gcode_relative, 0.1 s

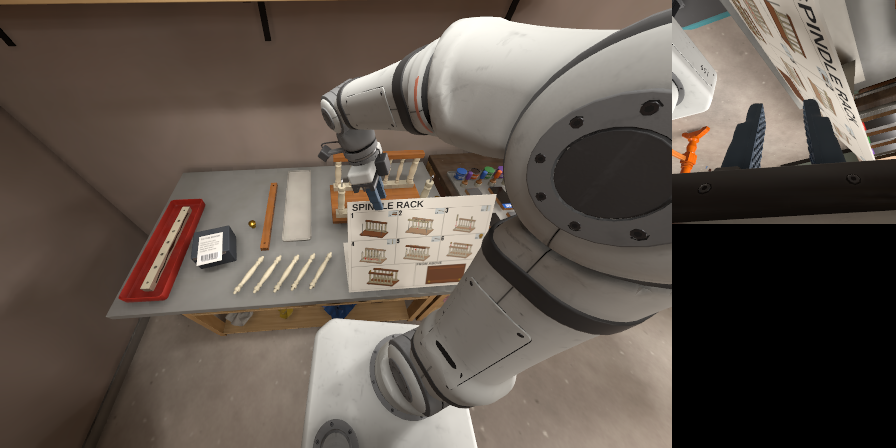R 385 81 319, -9 -41 -91, 97 -23 1, 30. Base. Camera -1 156 706, 62 5 -79, 8 -100 0

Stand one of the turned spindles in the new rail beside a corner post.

G91 G1 X-13.6 Y18.7 Z-9.1 A-2.5 B0.2 C7.2 S29.7
